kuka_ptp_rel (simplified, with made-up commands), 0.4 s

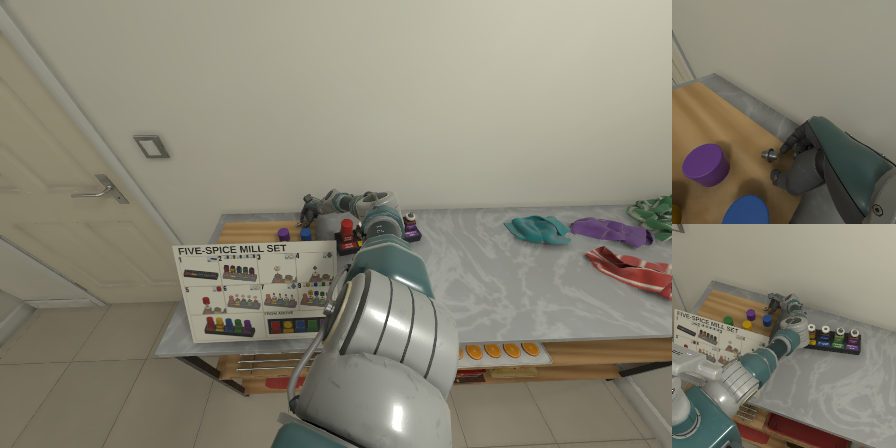R joints 16 68 -41 37 148 -28 -26, 449 -685 25, 36 36 -86, 67 -74 -2, 15, tips 15 25 124, 15 68 126, 6 43 74, -10 40 66, -21 39 60. Torso joints 844. Base. Head -70 45. Camera 79 -84 709, 24 -67 -71, -94 -34 0

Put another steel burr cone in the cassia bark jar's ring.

PTP_REL {A1 8.85, A2 9.08, A3 -17.43, A4 14.57, A5 -25.96, A6 8.92, A7 30.91}
GRIP(15.5)
SET_index({index_x 0.5, index_y -2.0, index_z -0.3})
